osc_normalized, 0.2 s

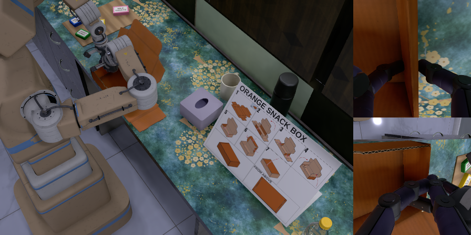R 355 39 905, -2 60 -80, 1 80 60, 0, tips 0 17 141, 0 28 158. L 403 100 837, 12 0 -99, -2 100 0, 13, tips 0 13 145, 0 -16 146. Base. Camera -32 -1018 2006, 35 49 -80, 81 -58 0

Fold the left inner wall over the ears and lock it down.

[-0.006, 0.097, -0.103, -0.006, -0.013, 0.014, 1.00, 0.000, 0.001, 0.006, 0.000, 0.000, 0.000, 0.000, 0.003, 0.000, 0.000, 0.000, 0.000, 1.00, 0.000, 0.000, 0.000, 0.000, 0.000, 0.000, 0.000, 0.000, 0.000]
